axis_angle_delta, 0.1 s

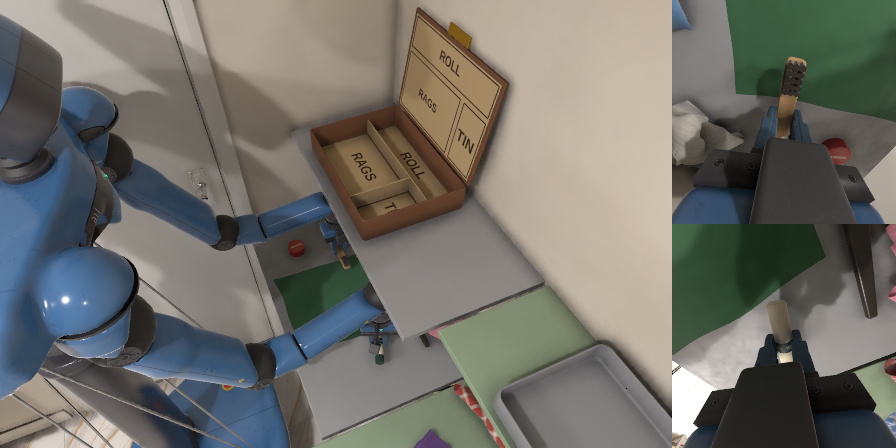R 559 -151 47, 0 0 -100, 94 -35 0, 23. L 576 185 45, 0 0 -100, -100 1 0, 21. Base. Camera 303 -669 1196, 20 63 -75, 93 -36 -5

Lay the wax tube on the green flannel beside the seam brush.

right position: -0.9 0.2 0.3; rotation: 0.00 0.00 1.00 4.0; gripper: 2.1
left position: -1.0 -3.8 0.2; rotation: -0.82 0.57 -0.01 0.2; gripper: 1.9
